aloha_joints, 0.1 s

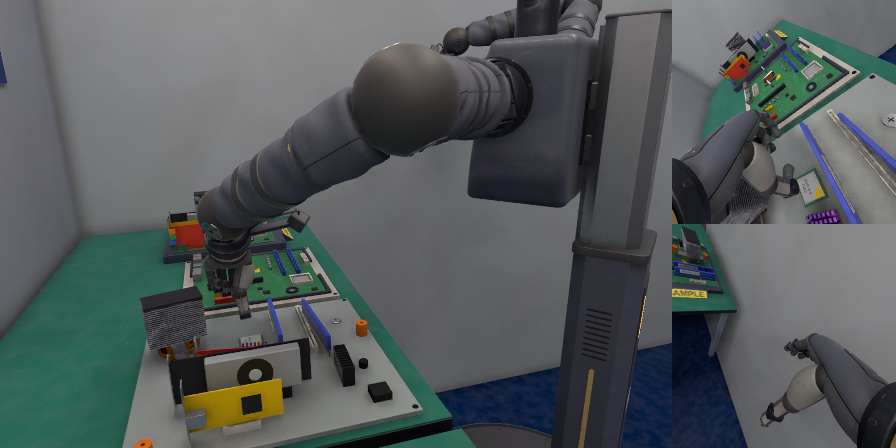R joints 3 126 1 122 101 -44 39, 461 -353 293, 0 0 -100, 100 0 0, 96, tips 15 -12 123, 21 106 124, 4 106 125, -13 107 122, -28 104 102. L joints 74 105 -102 111 117 -35 -54, 354 459 34, 0 0 -100, -79 61 0, 29, tips 16 -17 107, 16 -77 108, 6 -44 74, -10 -40 66, -21 -39 60. Torso joints 665. Base. Camera -202 921 388, 59 -76 -29, -80 -60 -3
[1.297, 1.832, -1.784, 1.934, 2.042, -0.606, -0.938, 0.30, 0.016, -0.017, 0.107, 0.016, -0.077, 0.108, 0.006, -0.044, 0.074, -0.010, -0.040, 0.066, -0.021, -0.039, 0.060, 0.058, 2.207, 0.021, 2.131, 1.763, -0.767, 0.683, 1.00, 0.015, -0.012, 0.123, 0.021, 0.106, 0.124, 0.004, 0.106, 0.125, -0.013, 0.107, 0.122, -0.028, 0.104, 0.102, 0.665, 0.000, 0.000, 0.000]

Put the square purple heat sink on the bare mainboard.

[1.297, 1.832, -1.784, 1.934, 2.042, -0.606, -0.938, 0.33, 0.017, -0.014, 0.111, 0.016, -0.081, 0.114, 0.006, -0.044, 0.080, -0.010, -0.041, 0.066, -0.021, -0.039, 0.059, 0.059, 2.206, 0.021, 2.131, 1.763, -0.767, 0.682, 1.00, 0.015, -0.012, 0.123, 0.021, 0.106, 0.124, 0.004, 0.106, 0.125, -0.013, 0.107, 0.122, -0.028, 0.104, 0.102, 0.665, 0.000, 0.000, 0.000]
